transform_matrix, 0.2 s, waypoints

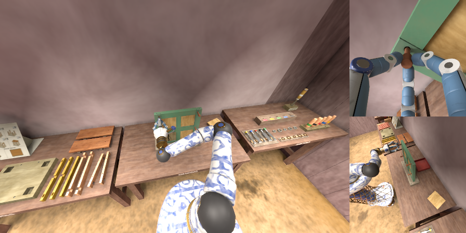R 588 140 379, 100 0 0, 0 0 -100, 12, tips 0 -16 146, 12 8 146, -9 7 145. Base. Head -10 43. Camera 22 136 942, 72 -13 -68, -18 -98 0
matrix: -0.002 0.000 1.000 0.588 -1.000 -0.004 -0.002 0.140 0.004 -1.000 0.000 0.379; gripper: 0.012; thumb: 0.000 -0.016 0.146; index: 0.012 0.008 0.146; middle: -0.009 0.007 0.145
base: 0.000 0.000 0.000
head: -0.178 0.750

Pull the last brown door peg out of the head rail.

matrix: 0.005 0.017 1.000 0.583 -1.000 -0.007 0.005 0.140 0.007 -1.000 0.017 0.379; gripper: 0.009; thumb: 0.000 -0.015 0.145; index: 0.011 0.007 0.145; middle: -0.009 0.006 0.145
